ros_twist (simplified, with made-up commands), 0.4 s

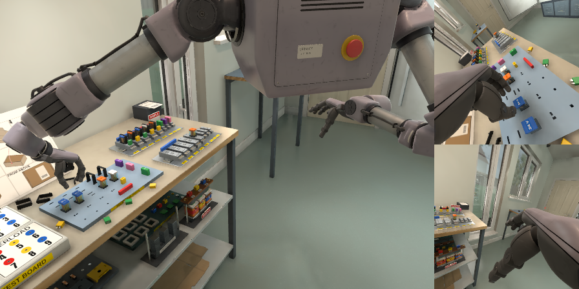R 316 -239 211, 45 38 -81, 89 -17 42, 96, tips 15 -12 123, 26 105 124, 5 106 125, -16 106 122, -40 102 103. L 343 615 94, 0 0 -100, -72 70 0, 33, tips 15 -23 124, 23 -71 125, 5 -71 125, -11 -40 66, -27 -38 59. Base. Camera -650 342 655, 88 -19 -44, -23 -97 -3

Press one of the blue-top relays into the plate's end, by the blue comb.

right_twist: {linear: {x: 0.000, y: 0.000, z: 0.000}, angular: {x: 0.00, y: 0.00, z: 0.00}}
right_gripper: {position: 0.096}
right_thumb: {thumb_x: 0.000, thumb_y: 0.000, thumb_z: 0.000}
right_index: {index_x: 0.000, index_y: 0.000, index_z: 0.000}
right_middle: {middle_x: 0.000, middle_y: 0.000, middle_z: 0.000}
right_ring: {ring_x: 0.000, ring_y: 0.000, ring_z: 0.000}
right_little: {little_x: 0.000, little_y: 0.000, little_z: 0.000}
left_twist: {linear: {x: -0.005, y: -0.008, z: -0.109}, angular: {x: 0.00, y: 0.00, z: 0.02}}
left_gripper: {position: 0.033}
left_thumb: {thumb_x: 0.000, thumb_y: 0.010, thumb_z: 0.001}
left_index: {index_x: 0.000, index_y: 0.000, index_z: 0.000}
left_middle: {middle_x: 0.000, middle_y: -0.004, middle_z: 0.001}
left_ring: {ring_x: 0.000, ring_y: 0.000, ring_z: 0.002}
left_little: {little_x: 0.000, little_y: 0.000, little_z: 0.003}
cmd_vel: {linear: {x: 0.000, y: 0.000}, angular: {z: 0.000}}
